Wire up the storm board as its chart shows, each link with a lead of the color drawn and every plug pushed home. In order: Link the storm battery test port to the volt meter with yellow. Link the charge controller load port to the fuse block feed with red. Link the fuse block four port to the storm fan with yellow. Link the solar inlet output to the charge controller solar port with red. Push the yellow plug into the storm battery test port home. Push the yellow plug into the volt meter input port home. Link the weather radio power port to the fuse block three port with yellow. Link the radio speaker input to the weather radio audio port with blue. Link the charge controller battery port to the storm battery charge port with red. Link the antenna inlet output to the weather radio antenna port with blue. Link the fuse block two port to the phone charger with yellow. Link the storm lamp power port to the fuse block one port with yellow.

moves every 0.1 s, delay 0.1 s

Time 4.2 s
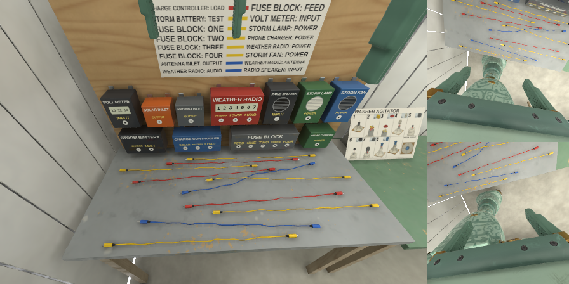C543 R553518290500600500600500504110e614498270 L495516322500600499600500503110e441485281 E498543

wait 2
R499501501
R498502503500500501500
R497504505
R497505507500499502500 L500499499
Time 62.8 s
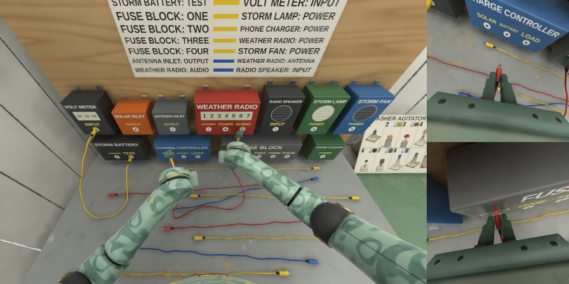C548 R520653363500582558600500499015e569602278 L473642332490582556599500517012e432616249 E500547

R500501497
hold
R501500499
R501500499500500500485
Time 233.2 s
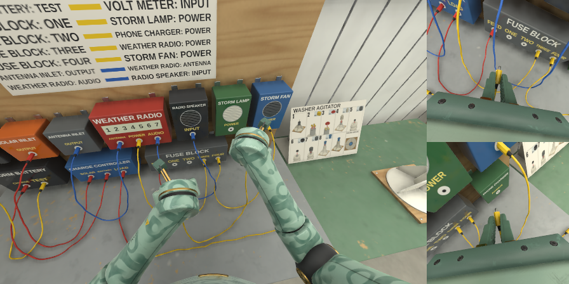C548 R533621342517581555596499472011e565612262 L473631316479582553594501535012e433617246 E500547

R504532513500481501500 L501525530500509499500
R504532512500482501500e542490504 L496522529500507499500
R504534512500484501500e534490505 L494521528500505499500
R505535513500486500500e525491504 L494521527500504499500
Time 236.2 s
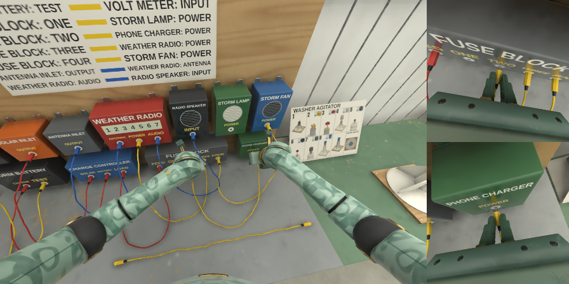C548 R547653366489581558598500517011e589601272 L477654353490583554598500518012e430605273 E500547

R498499510 L498499510
R498499510 L498499511
R498499510 L498499511
hold
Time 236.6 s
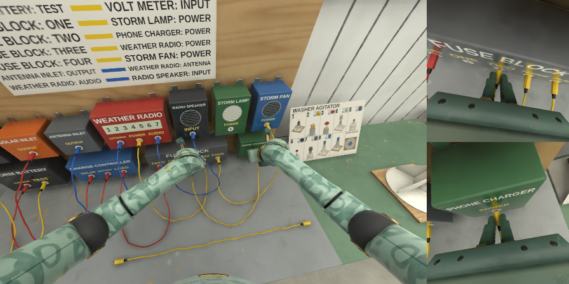C547 R546653368490582557598500517011e587600275 L477654355490584553598500518012e431604276 E500547

R499499507
hold
hold
R500499502 L499499502
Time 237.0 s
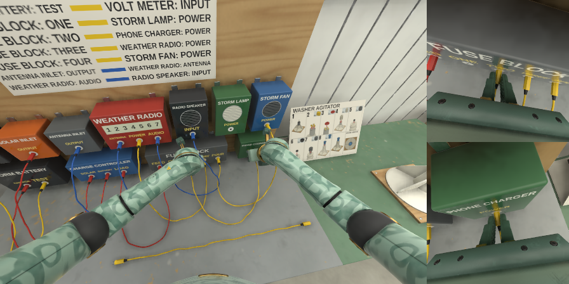C547 R546653369490582557598500518011e587600275 L477654355490584553598500518012e431604275 E500547

R500499499 L500499499
L500499498
R500499499
hold
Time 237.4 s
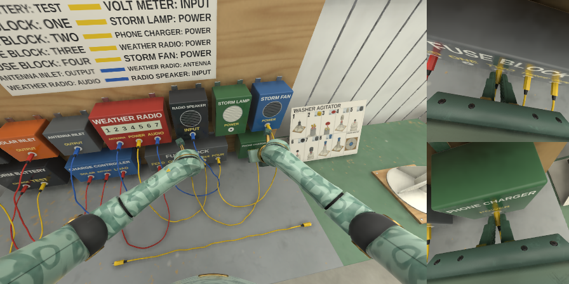C548 R546653367489581558598500518011e588601273 L477654354490583555598500518012e430605273 E500547

hold
hold
hold
R500499498
hold
hold
R500499499
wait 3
R500499499500500500512 L500499498500500500512
hold
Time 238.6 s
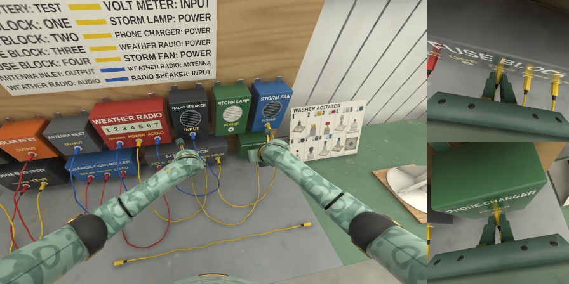C548 R546653367489581558598500518017e588601272 L477654354490583555598500518013e430605273 E500547

hold
hold
R500499499 L500499499
R501496496 L501496497
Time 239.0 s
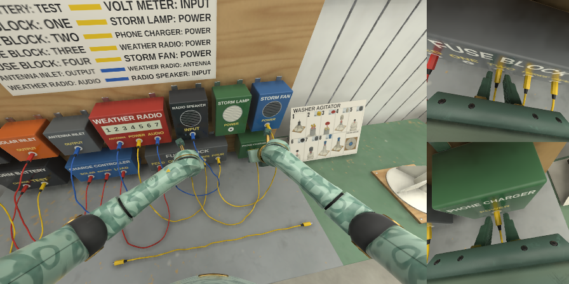C548 R546653367489581558598500518023e588601273 L477653354490583555598500518024e430605273 E500547

R501493493 L500492495
R499489491 L498489492
R494488490 L495487489
R487489489 L491486486
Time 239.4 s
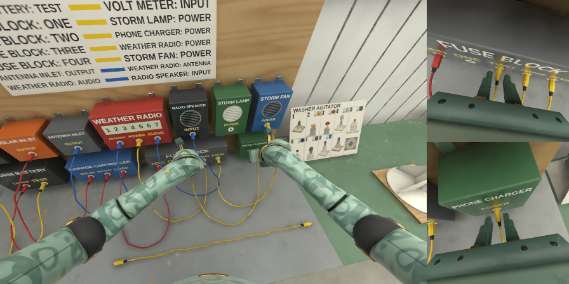C548 R546650364489581558598500518023e590601270 L476650351490583555598500517024e428606271 E500547

R481491489 L489487482
R475493490 L490488477
R474495488 L494485473e490506484
R478494483 L500478471500499500500e497507484
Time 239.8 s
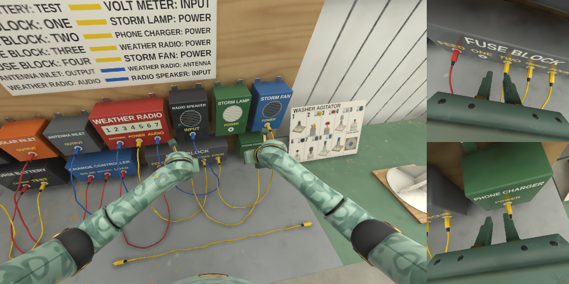C548 R537646360489581558598501518023e586604269 L472644343491583555598500517024e423609264 E500547

R485492476500501500500 L503471470500497500500e507509483
R493490468500504500500 L503467470500495500500e517511482
R500489461500507500500 L499469469500492501500e523513479
R504488458500510499500 L493475464500489501500e526515471
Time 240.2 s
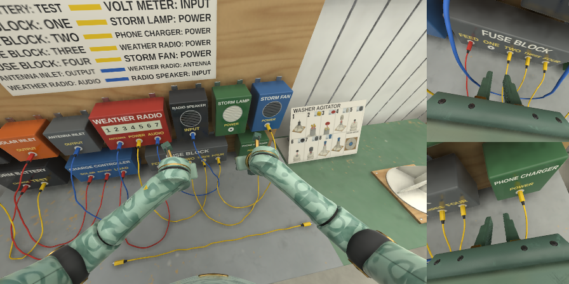C548 R532643348492581558599500514023e586608261 L473632330489583555598499522024e428613256 E500547

R507488456499514499500 L489483459500486501500e526514462
R508489456499517500500 L485491454501483501500e523512455
R508489456500519500500 L482497452501482501500e517509452
R508489455500520499500 L480501455500482501500e513505455
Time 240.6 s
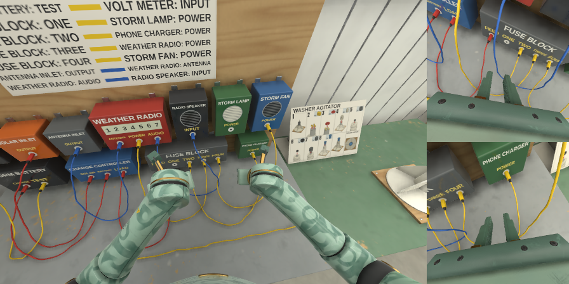C548 R535638330504581558600501493023e582614247 L467625312477582552591499542024e436618238 E500547

R509489455499520499500 L479504462500481501500e511502459
R509490456499520499500 L479509470500480501500e511499463
R510491458499519499500 L480513475500480501500e509498468
R513494463500519500500 L479516479500481501500
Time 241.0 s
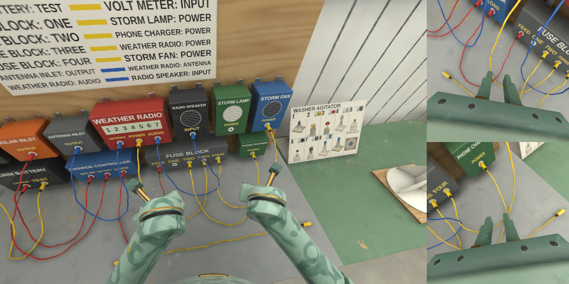C548 R539633311520582554594500465023e571618230 L458628297464582544576499565024e440618222 E500547

R519500471500520500500 L479517482500481501500
R524506480499520499500 L479516483500481500500
R530511488499520499500e497499485 L479516482500481500500
R534514494500519499500 L479516482500481500500
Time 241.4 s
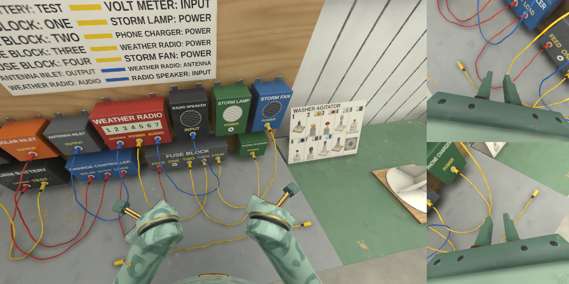C548 R547634300534582546580500440023e566618219 L449635290453582532555499584024e441617214 E500547

R536517498500519500500 L479516483500481500500
R536518499500519500500 L479516483500481500500e504497488
R536517499500519499500 L479516482499481500500e504497489
R536516499500519499500 L479516482499481500500
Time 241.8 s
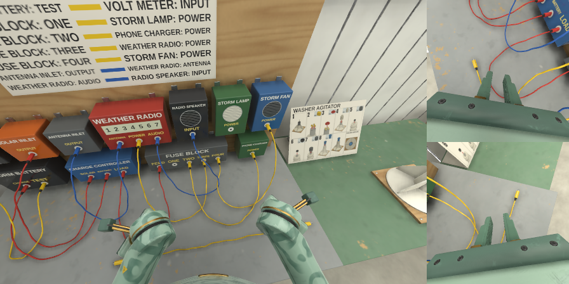C548 R563641299546582534560500420023e567617217 L440642282446582517529499596024e443615208 E500547

R536516500501519500500e501500503 L479516483500481501500
R536517499501519500500e502501505 L479517483500481501500
R534516499500518500500e501501507 L480515483500482500500
R530514499500515500500 L482513485500485500500e510497494
